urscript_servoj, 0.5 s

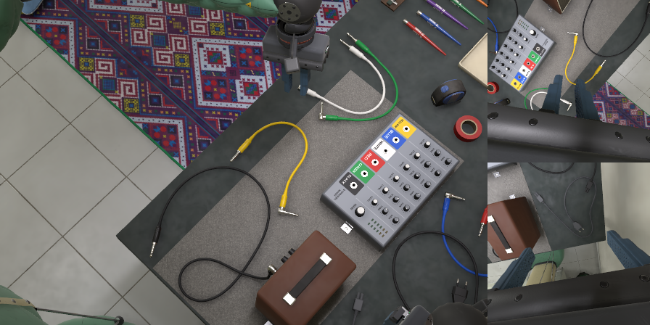R joints -20 138 -7 126 119 -41 29, 572 -469 1102, 0 0 -100, 0 -100 0, 110. L joints 80 29 -78 93 -82 88 -93, 791 -5 1102, -17 -27 -95, -42 89 -17, 20. Torso joints 766. Camera 304 -315 2224, 26 23 -94, 69 -73 1
servoj([-0.3548, 2.4154, -0.1175, 2.1998, 2.0742, -0.7149, 0.5087]) # right
rq_move(0) # right
servoj([1.4029, 0.5107, -1.3529, 1.6278, -1.4368, 1.5440, -1.6232]) # left
rq_move(208) # left
set_torso([0.766])

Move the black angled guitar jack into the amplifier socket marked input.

servoj([-0.3561, 2.4155, -0.1168, 2.1988, 2.0744, -0.7152, 0.5085]) # right
servoj([1.2621, 0.5619, -1.3089, 1.7886, -1.4036, 1.3367, -1.2768]) # left
